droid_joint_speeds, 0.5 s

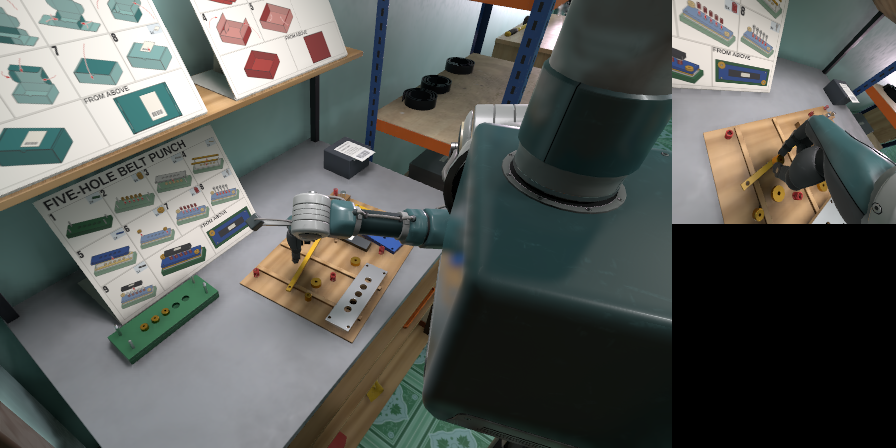R joints -9 35 -8 121 -3 -96 84, 398 -321 88, 6 5 -100, 43 -90 -2, 3, tips 15 34 124, 16 58 125, 7 45 63, -10 42 56, -22 42 51. Torso joints 813. Base. Camera 141 264 736, 20 -73 -66, -96 -29 3

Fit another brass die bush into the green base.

[0.50, -0.13, -0.36, -0.33, 0.07, 0.30, -0.38, 1.00, 0.000, 0.000, 0.000, 0.000, 0.000, 0.000, 0.000, 0.000, 0.000, 0.000, 0.000, 0.000, 0.000, 0.000, 0.000, 0.001, 0.000, 0.000, 0.000]
